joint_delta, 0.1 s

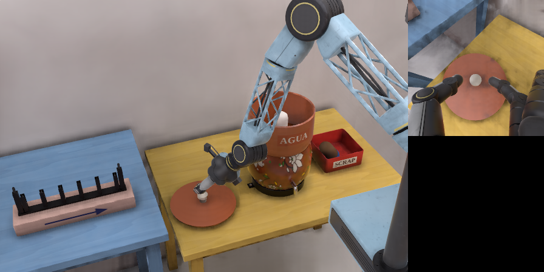R joints -26 49 15 120 17 -30 68, 621 442 118, 52 38 -77, 59 -81 0, 56, tips 0 -41 176, 30 124 158, 0 38 178, -30 124 157. Torso joints 530. Camera -662 785 1286, 78 -21 -59, -29 -96 -5

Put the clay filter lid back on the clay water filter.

R499500499500500501500499t500500500i500501498m500500500r500500500
